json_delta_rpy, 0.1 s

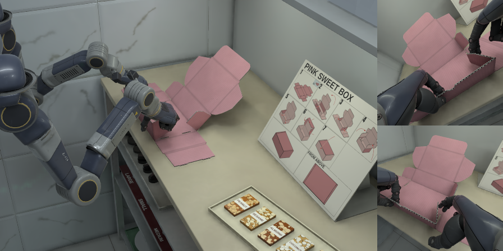R 505 28 63, -13 43 -89, 99 12 -9, 74, tips 15 4 125, 24 94 125, 6 91 126, -9 40 66, -21 39 59. L 495 182 57, 3 0 -100, -100 -2 -3, 0, tips 14 -37 124, 24 -48 125, 6 -48 124, -10 -43 56, -22 -42 51. Base. Camera 45 -1352 984, 32 78 -54, 92 -38 0

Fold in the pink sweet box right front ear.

{"right": {"position": {"x": -1.7, "y": -17.1, "z": -1.3}, "rotation": {"roll": 1.1, "pitch": -2.5, "yaw": -0.6}, "grip": 0.76}}
